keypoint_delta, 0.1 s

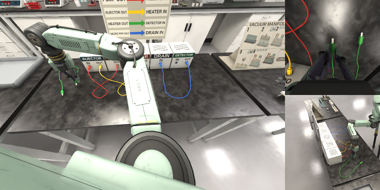R -406 398 424, -5 100 6, -92 -3 -39, 12. Base. Head 14 53. Camera 1252, 0 79 61, 100 0 0

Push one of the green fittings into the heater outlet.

R542468484479498510498496530 E500500
